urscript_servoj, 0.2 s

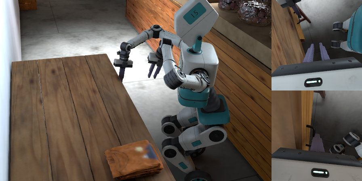R joints 99 36 -105 88 -76 66 -65, 538 -130 706, 9 25 -96, -91 -37 -18, 0. L joints 128 48 -86 129 -61 83 5, 323 104 911, 22 -24 -95, -96 -20 -18, 25. Torso joints 141. Base. Camera 376 1806 1864, 2 -85 -53, -100 -6 6
servoj([1.7284, 0.6310, -1.8327, 1.5306, -1.3331, 1.1587, -1.1335]) # right
rq_move(255) # right
servoj([2.2283, 0.8408, -1.4994, 2.2565, -1.0722, 1.4455, 0.0872]) # left
rq_move(205) # left
set_torso([0.141])
set_base([0.000, 0.000, 0.0000])

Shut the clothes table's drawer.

servoj([1.7309, 0.6399, -1.8331, 1.5463, -1.3370, 1.1543, -1.1262]) # right
set_base([0.000, 0.000, 0.0002])
